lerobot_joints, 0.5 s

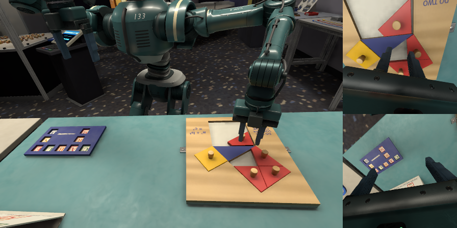R joints 117 8 -89 82 -64 98 -104, 415 30 316, 0 0 -100, 0 100 0, 110. L joints 30 100 -48 103 94 -71 8, 330 527 68, 1 0 -100, -2 100 0, 36. Torso joints 370. Base. Camera 768 501 449, -72 -38 -57, -42 91 -8
{"right_j1.pos": 116.7, "right_j2.pos": 8.1, "right_j3.pos": -88.7, "right_j4.pos": 81.9, "right_j5.pos": -64.4, "right_j6.pos": 98.3, "right_j7.pos": -103.9, "right_grip.pos": 100, "left_j1.pos": 29.8, "left_j2.pos": 99.6, "left_j3.pos": -47.8, "left_j4.pos": 102.9, "left_j5.pos": 94.3, "left_j6.pos": -70.6, "left_j7.pos": 7.6, "left_grip.pos": 33, "t1.pos": 369.9, "forward.pos": 0.0, "left.pos": 0.0, "turn_left.pos": 0.0}

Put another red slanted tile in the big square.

{"right_j1.pos": 116.7, "right_j2.pos": 8.1, "right_j3.pos": -88.7, "right_j4.pos": 81.9, "right_j5.pos": -64.4, "right_j6.pos": 98.3, "right_j7.pos": -103.9, "right_grip.pos": 100, "left_j1.pos": 37.5, "left_j2.pos": 77.7, "left_j3.pos": -38.3, "left_j4.pos": 82.4, "left_j5.pos": 79.9, "left_j6.pos": -88.2, "left_j7.pos": 0.6, "left_grip.pos": 33, "t1.pos": 369.9, "forward.pos": 0.0, "left.pos": 0.0, "turn_left.pos": 0.0}
